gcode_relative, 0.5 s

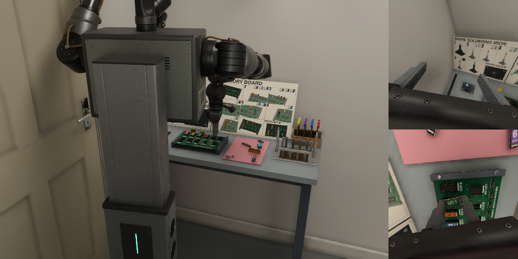R 547 -157 67, 3 0 -100, -100 2 -3, 35. L 553 140 498, 74 31 -60, 5 -91 -41, 110. Base. Camera -1029 -364 749, 90 18 -39, 19 -98 -1

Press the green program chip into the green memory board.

T1 G91 G1 X10.3 Y9.5 Z-11.0 A0.2 B1.3 C-6.7 S25.2
